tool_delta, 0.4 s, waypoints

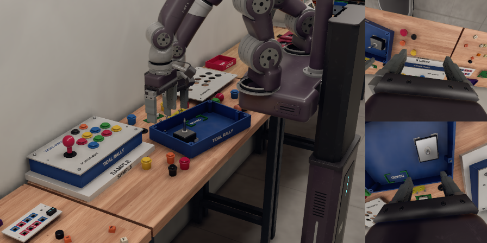R -30 780 1676, 0 100 0, -70 0 -72, 71. L -64 640 1354, 0 100 0, -51 0 -86, 94. Base. Camera 893, 0 44 90, 100 1 0

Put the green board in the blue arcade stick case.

R347458558500500500500 L499500500500500500500 B500500500
